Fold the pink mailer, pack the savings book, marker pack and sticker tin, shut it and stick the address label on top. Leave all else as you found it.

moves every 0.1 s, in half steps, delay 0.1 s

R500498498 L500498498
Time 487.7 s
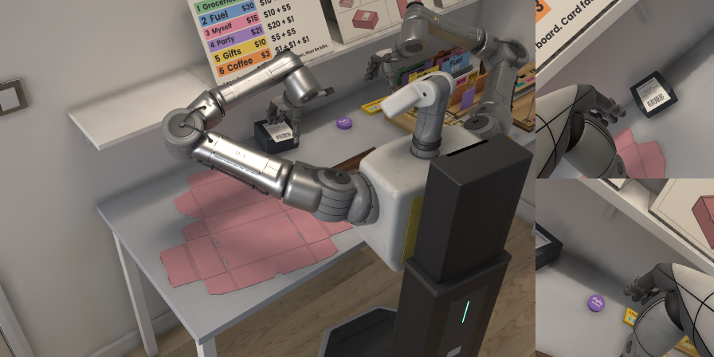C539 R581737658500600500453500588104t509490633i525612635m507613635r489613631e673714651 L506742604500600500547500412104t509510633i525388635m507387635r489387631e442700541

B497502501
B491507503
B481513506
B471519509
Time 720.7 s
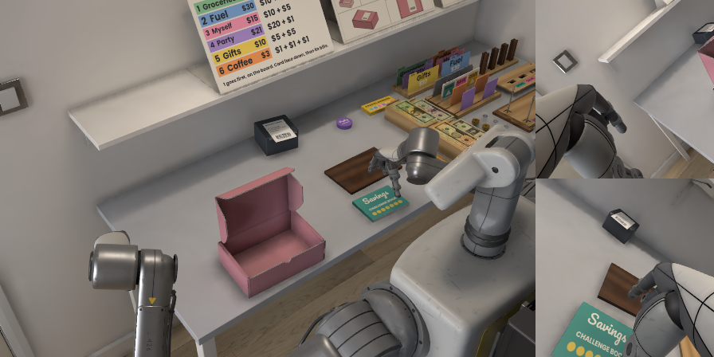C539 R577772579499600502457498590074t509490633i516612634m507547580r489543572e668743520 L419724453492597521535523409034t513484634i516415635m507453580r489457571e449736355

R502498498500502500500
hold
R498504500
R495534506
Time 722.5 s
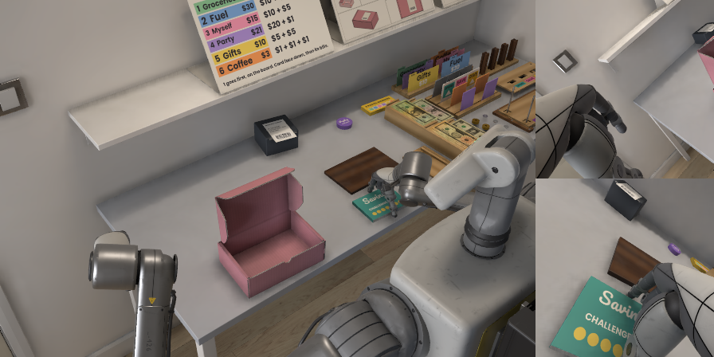C539 R575793582499600502459498591074t509490633i516612634m507547580r489543572e664751515 L419724453492597521535523409034t513484634i516415635m507453580r489457571e449736355

hold
Rt501506501i500497501
Rt501509501i500493501
Rt502511500i500490501
Rt500501500i500494501
Rt500507502i500493503m500500499r500500499
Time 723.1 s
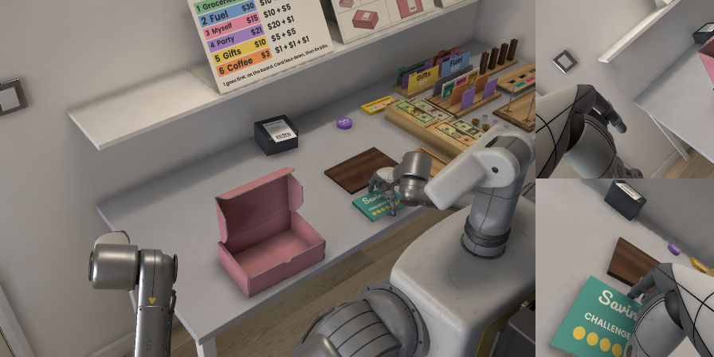C539 R575794582499600502459498591066t510496633i516608635m507547580r489543572e664751515 L419724453492597521535523409034t513484634i516415635m507453580r489457571e449736355

Rt500513503i500486504m500500496r500500497
Rt500521503i500483504
Rt500520502m500500497r500500497
Rt500519502m500500497r500500497
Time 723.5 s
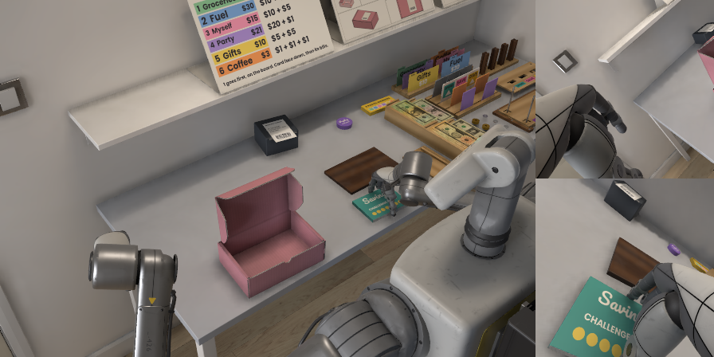C539 R575793582499600502459498591066t510495634i516607636m507548577r489543569e664751515 L419723453492597521535523409034t513484634i516415635m507453580r489457571e449736355

Rt500519502m500500497r500500497
Rt500519502m500500497r500500497
Rt500519502m500500497r500501497
Rt500519502m500500497r500501497
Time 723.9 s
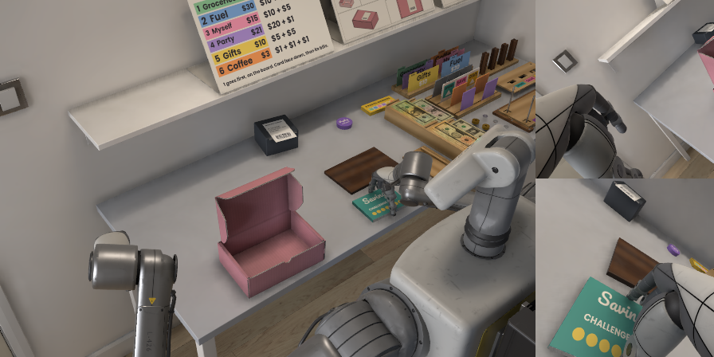C539 R575793582499600502459498591066t510495634i516607636m507548573r489544565e664751515 L419724453492597521535523409034t513484634i516415635m507453580r489457571e449736355

R502484498t500519502m500500497r500501497
R502450498t500519502m500500497r500501497
R504416498t500519502m500501497
R507396493t500519502r500501498
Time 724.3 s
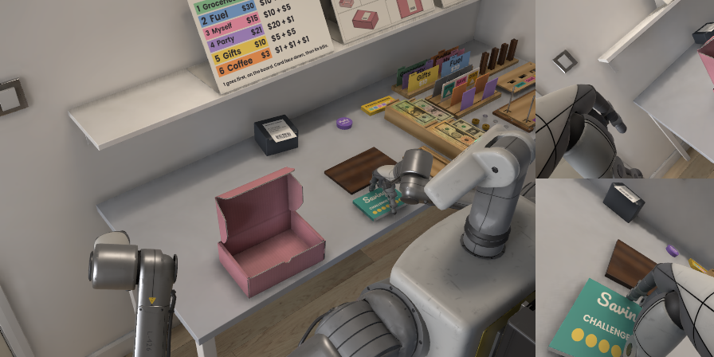C539 R576787582499600502459498591066t509495634i516606636m507548569r489545561e665748517 L419724454492597521535523409034t513484634i516415635m507453580r489457571e449736355

R510398479t500519502r500501499
R507410463502500500500t500519502
R502436440504498502500t500519502
R492470413508498505500t500519502
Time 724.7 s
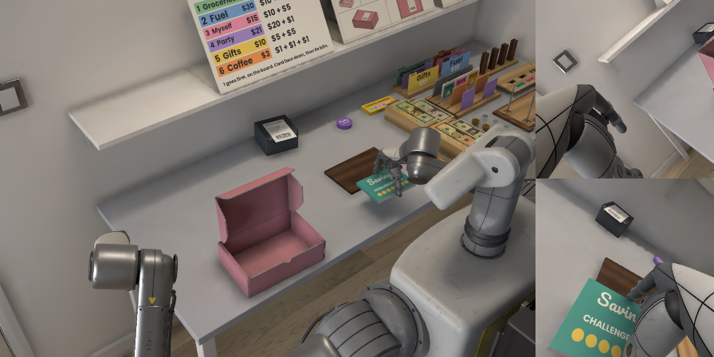C539 R577767574498600504458496591067t509495634i516606636m507549568r489546560e668743519 L419724453492597521535523409034t513484634i516415635m507453580r489457571e449736355

R479494398510498505500t500520502e502530474
R465504398510498503500t500520502
R448504407506498503500t500520502i500485502
R431504417t500520502
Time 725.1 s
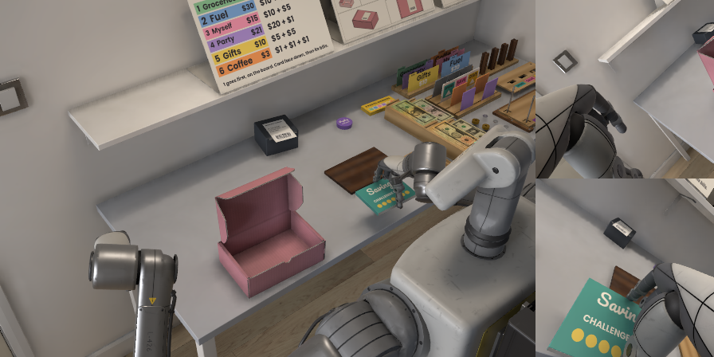C539 R571766557495599510458489590067t509495634i516606636m507549568r489546560e665751515 L419723453492597521535523409034t513484634i516415635m507453580r489457571e449736355

R421504422502500500500t500520502
R417502424502500500500t501521502i500487502
R416502426502498502500t501521503i500488502e400536501
R418502428t501522503e400528499
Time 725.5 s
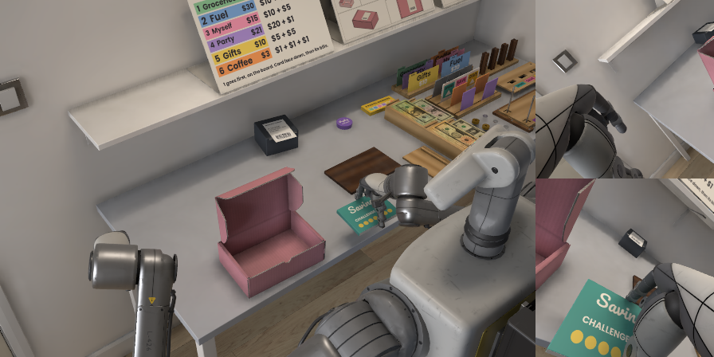C539 R552767539494599513458486590067t509493633i517604637m507549568r489546560e645760515 L419724453492597521535523409034t513484634i516415635m507453580r489457571e449736355

R416502432t501522503e394526494
R409502439t501522503e388520492
R407502445t501522503e386514490
R406500447t501522503e391508486
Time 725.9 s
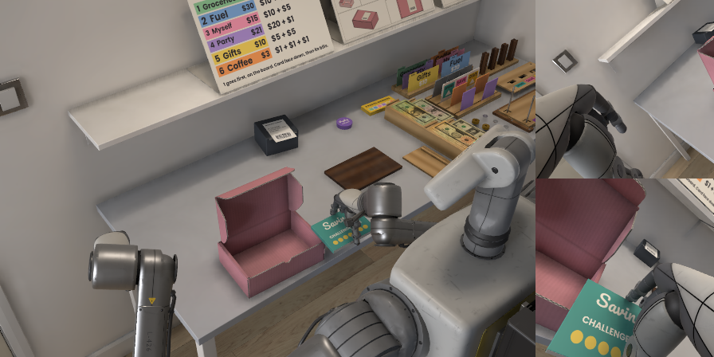C539 R535768527494599513458486589067t509493634i517604637m507549568r489546560e622764513 L419724453492597521535523409034t513484634i516415635m507453580r489457571e449736355

R406500447t501522503e395504480
R407500445t502522503e398498476
R430500457t502522503
R466498479t502522503i499489502
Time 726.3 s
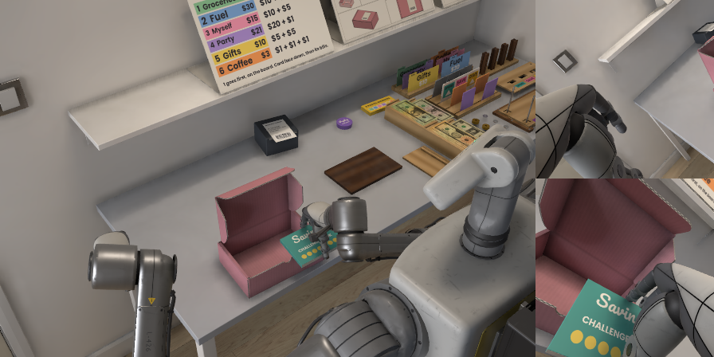C539 R515769516495599512457486589067t509493634i517604637m507549568r489546560e602765509 L419724453492597521535523409034t513484634i516415635m507453580r489457571e449736355

Rt502522503
Rt502522503
Rt502521502i500487502
Rt502521502
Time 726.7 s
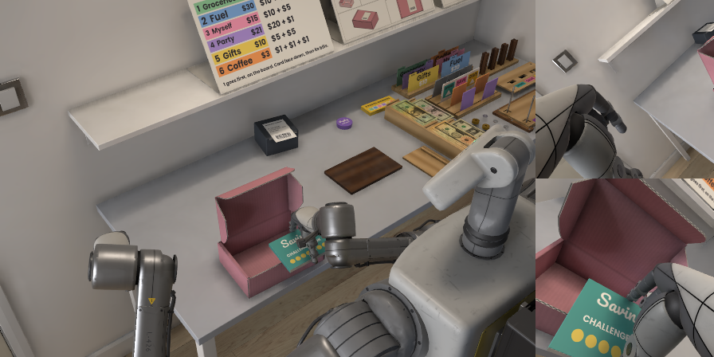C539 R513769515494599512457486589067t509495634i516606636m507549568r489546560e601765508 L419724453492597521535523409034t513484634i516415635m507453580r489457571e449736355

R498498504t502520502
R474502526504500502500t502521502
R447508551t502521502
R438516567498500500500t502521502e470472523
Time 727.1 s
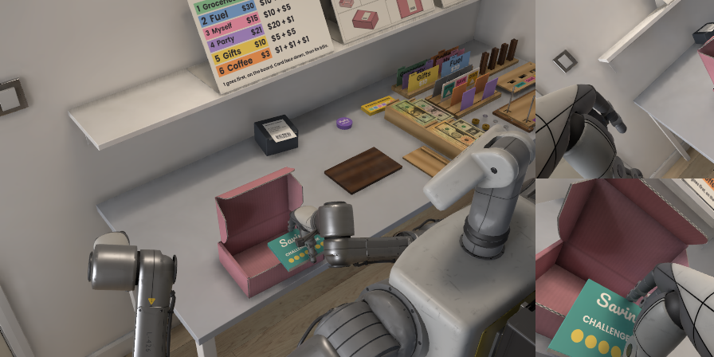C539 R507770520494599514457485589067t509494634i516605636m507549568r489546560e598763510 L419724453492597521535523409034t513484634i516415635m507453580r489457571e449736355

R445522569492500497500t502521502e472472523
R467538549488500495500t502521503e483486510
R485554527484500495500e496500498
R497564510488500497500e505510490
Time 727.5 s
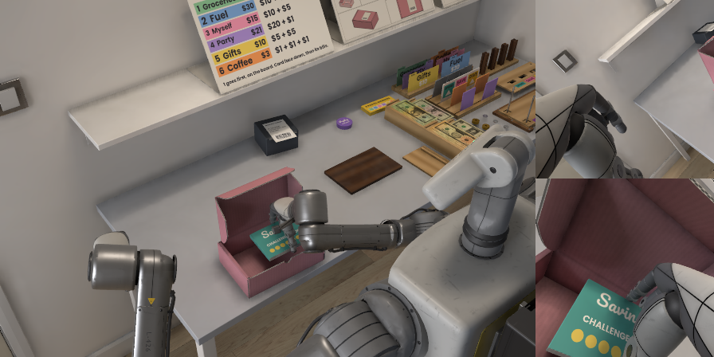C539 R499777530498600507457493590067t509494634i516605636m507549568r489546560e594760512 L419724453492597521535523409034t513484634i516415635m507453580r489457571e449736355

R502564504492500497500e509514489
R502550500e509512491
R502532500
R502522500
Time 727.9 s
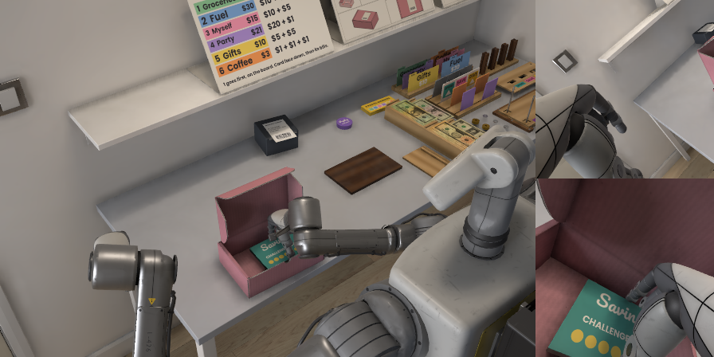C539 R498789531500600502457499590067t509494634i516605636m507549568r489546560e596762510 L419724453492597521535523409034t513484634i516415635m507453580r489457571e449736355

R504520498
R502512498
hold
hold
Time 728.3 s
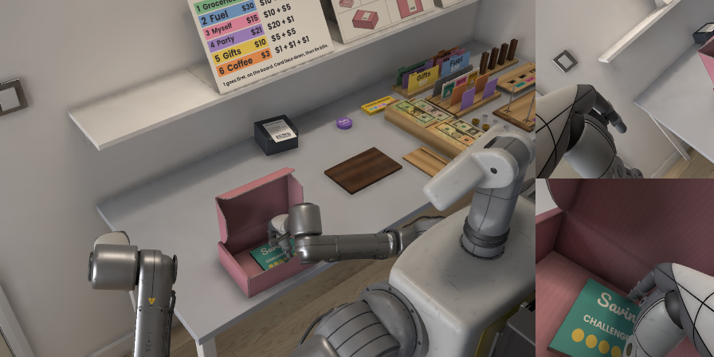C539 R498792531499600502457498590067t509494634i516605636m507549568r489546560e597763509 L419723453492597521535523409034t513484634i516415635m507453580r489457571e449736355

R504502500498500500500t503522502i500489502
hold
R502498500500500500500
hold
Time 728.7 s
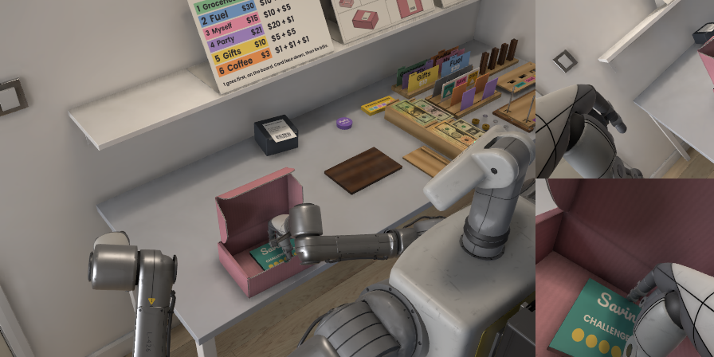C539 R498792531499600503457497590066t509495634i516605636m507549568r489546560e597763510 L419724453492597521535523409034t513484634i516415635m507453580r489457571e449736355

hold
hold
R502498500500500500500
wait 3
Rt502520503
Rt501510502i500495501
Rt500500499i500501500
Rt500499500
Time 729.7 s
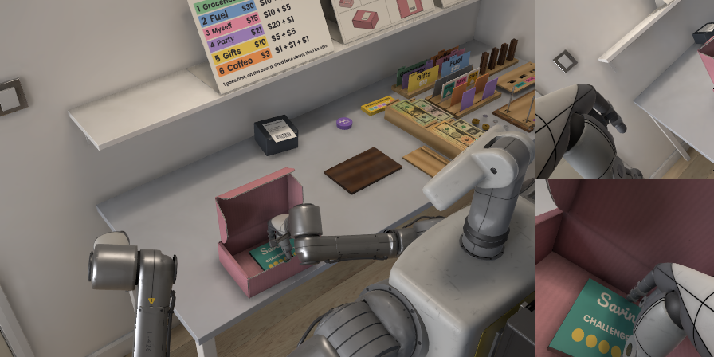C539 R498792531499600503457497590068t509493634i516605636m507549568r489546560e597763510 L419724453492597521535523409034t513484634i516415635m507453580r489457571e449736355

Ri500501500
Rt500500501i500501500
Rt500500501
Rt500499500
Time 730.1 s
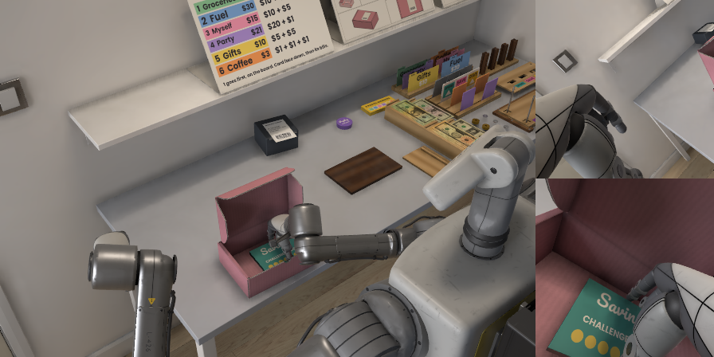C539 R498792531499600503457497590071t509491633i516607636m507549568r489546560e597763510 L419724453492597521535523409034t513484634i516415635m507453580r489457571e449736355

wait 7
Ri500501499
hold
hold
Ri500503499
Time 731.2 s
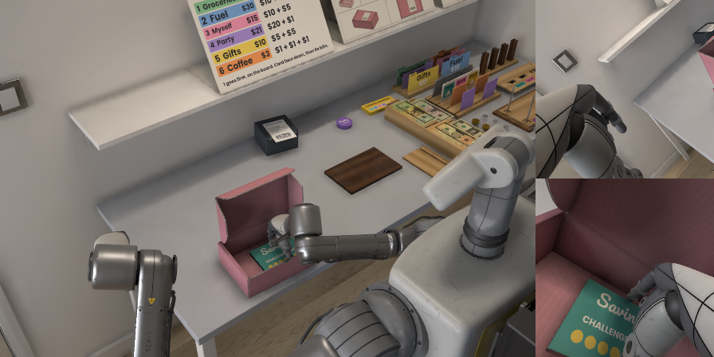C539 R498792531499600503457497590070t509490633i516605636m507549568r489546560e597763510 L419724453492597521535523409034t513484634i516415635m507453580r489457571e449736355

Rt500501500
Ri500504498
hold
Ri500504498
hold
Ri500505498
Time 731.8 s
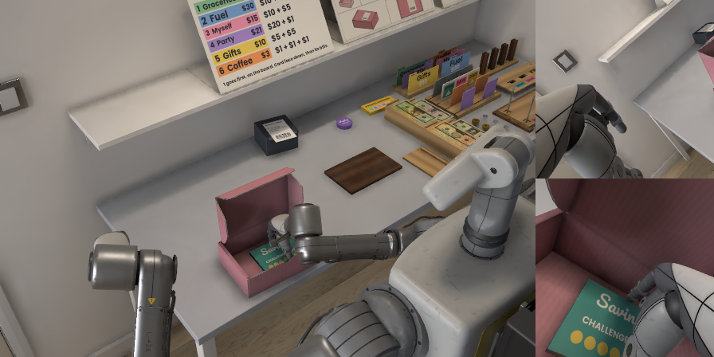C539 R498792531499600503457497590070t509491633i516606636m507549568r489546560e597763510 L419724453492597521535523409034t513484634i516415635m507453580r489457571e449736355

Rt500501501i500505498
Ri500505498
Ri500505498
Rt500501500i500505498
Ri500504498
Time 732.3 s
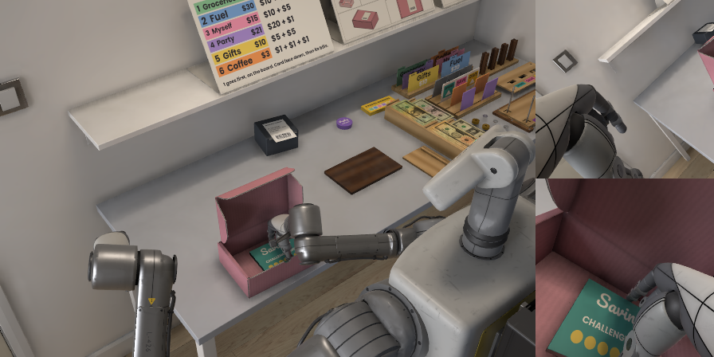C539 R498792531499600503457497590070t509491633i516606636m507549568r489546560e597763510 L419724453492597521535523409034t513484634i516415635m507453580r489457571e449736355

Ri500502499
Ri500501499
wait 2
R504482498498500500500i500503499
R504456498i500504499
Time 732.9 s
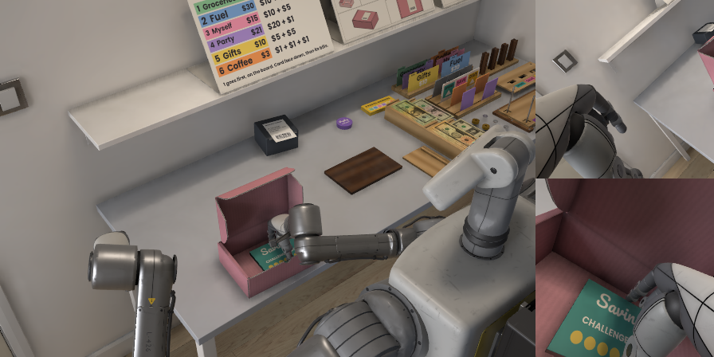C539 R498792531499600503457497590070t509491633i516605636m507549568r489546560e596762510 L419724453492597521535523409034t513484634i516415635m507453580r489457571e449736355

R505426494502500502500m500500501
R507406489508500505500t500499500i500506498m500499506r500498505
R527410472512500505500i500504499m500498508e497488514
R553434453514500505500t500500501m500499509r500498510e518502506
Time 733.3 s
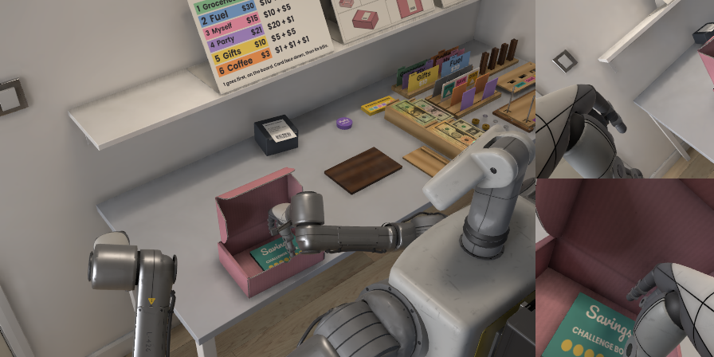C539 R499776530496600506457493590071t509491633i516607636m507548571r489545563e595760512 L419724453492597521535523409034t513484634i516415635m507453580r489457571e449736355

R573458449510500503500t501506501i500500499m500500507
R584474460506500501500t502510501i500494500
R589484488t502510500i500491500r500500502
R594490523i500494499e581506516
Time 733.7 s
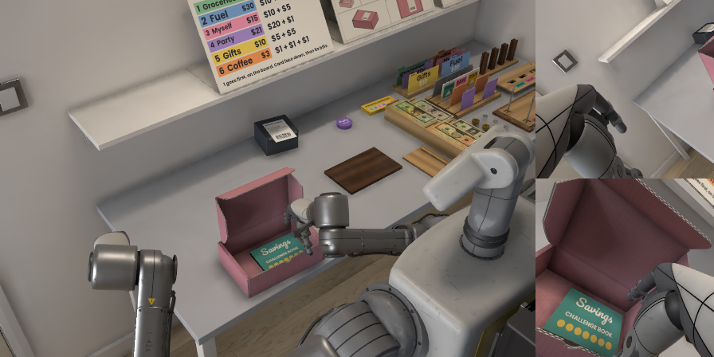C539 R516767521493599513457486589058t510500635i516601637m507547580r489544571e605764511 L419724453492597521535523409034t513484634i516415635m507453580r489457571e449736355

R598494545t501504499e594496523
R600494553500500500500t501504500i500496499e602492522
R597494557502500502500t501505500e609490516
R593492559506500503500t501505500i500496500e611484512
